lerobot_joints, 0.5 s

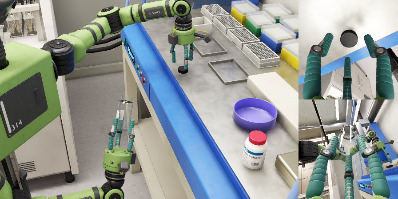R joints 18 -7 -52 69 -13 75 -128, 336 168 58, -9 49 87, 98 19 -1, 43. L joints 83 97 -68 83 -93 103 25, 323 615 43, 3 4 -100, 63 -78 -1, 65. Torso joints 879. Camera 848 -537 742, -42 71 -57, 86 50 -1
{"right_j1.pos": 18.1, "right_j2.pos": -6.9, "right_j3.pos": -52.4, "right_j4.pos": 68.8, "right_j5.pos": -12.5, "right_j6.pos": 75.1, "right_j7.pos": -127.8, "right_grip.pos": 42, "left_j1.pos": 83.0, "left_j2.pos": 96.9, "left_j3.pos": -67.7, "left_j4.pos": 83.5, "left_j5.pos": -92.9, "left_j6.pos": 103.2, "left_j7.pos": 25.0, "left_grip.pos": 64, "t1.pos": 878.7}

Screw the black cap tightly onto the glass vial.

{"right_j1.pos": 18.1, "right_j2.pos": -6.9, "right_j3.pos": -52.4, "right_j4.pos": 68.9, "right_j5.pos": -12.5, "right_j6.pos": 75.1, "right_j7.pos": -127.8, "right_grip.pos": 3, "left_j1.pos": 82.3, "left_j2.pos": 96.5, "left_j3.pos": -68.4, "left_j4.pos": 82.2, "left_j5.pos": -92.1, "left_j6.pos": 102.9, "left_j7.pos": 24.6, "left_grip.pos": 56, "t1.pos": 878.7}
